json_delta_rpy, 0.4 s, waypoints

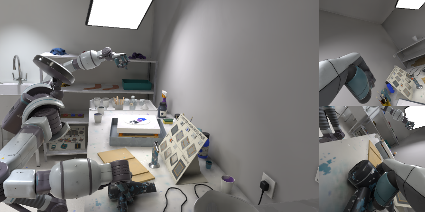R 405 -599 829, 40 4 -91, 24 96 15, 92, tips 21 2 153, 30 114 155, 6 114 155. L 703 230 1300, 25 -64 -73, -29 67 -69, 0, tips 30 -55 100, 26 -61 154, 9 -54 93. Base. Camera -20 -1553 1560, 49 83 -27, 87 -49 8

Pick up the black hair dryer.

{"right": {"position": {"x": -0.7, "y": -0.2, "z": -0.3}, "rotation": {"roll": 0.1, "pitch": 0.5, "yaw": -0.8}, "grip": 0.78, "thumb": {"thumb_x": 1.2, "thumb_y": -0.7, "thumb_z": 0.8}, "index": {"index_x": 0.0, "index_y": -0.4, "index_z": 0.0}, "middle": {"middle_x": 0.0, "middle_y": -0.5, "middle_z": 0.0}}, "left": {"position": {"x": -0.1, "y": 0.3, "z": -0.5}, "rotation": {"roll": -0.1, "pitch": 0.0, "yaw": 0.0}, "thumb": {"thumb_x": 0.0, "thumb_y": -0.2, "thumb_z": -0.2}, "index": {"index_x": -0.3, "index_y": 0.1, "index_z": 0.1}, "middle": {"middle_x": -0.2, "middle_y": 0.1, "middle_z": 0.4}}, "base": {"forward": 0.1, "left": 0.1, "turn_left": 0.0}}
